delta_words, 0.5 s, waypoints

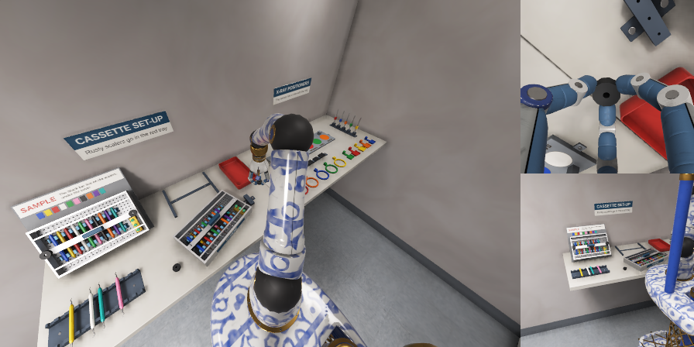R -5 646 593, 0 100 0, -83 0 55, 21, tips 0 -20 146, 16 8 146, -15 9 145. Base. Camera 733, 0 71 71, 100 0 0

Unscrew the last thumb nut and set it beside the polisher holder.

R right 19 down 50 away 15 cw 19 close 15t500517492i479487486m519489489 B500500500
